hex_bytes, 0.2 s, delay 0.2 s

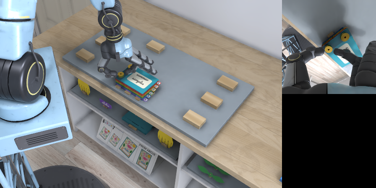R -81 904 966, 8 100 1, 99 -8 15, 27, tips 0 -26 158, 30 122 159, 0 24 160, -30 125 157. Camera 973, 0 72 69, 100 0 0

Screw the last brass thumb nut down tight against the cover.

80D8078047FD8232BDD35800800800800800800800800800800800800
